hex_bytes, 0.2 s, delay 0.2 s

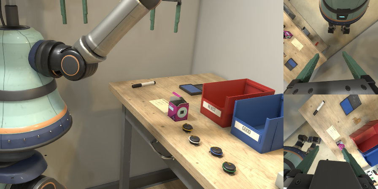R 93 157 1088, 0 100 0, 96 0 -28, 80. L -267 165 1201, 9 99 -13, -98 11 18, 80. Camera 480, 2 37 93, 100 -6 0

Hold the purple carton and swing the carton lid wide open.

7AC8608AC8018027310008207499248EA8D56D4000
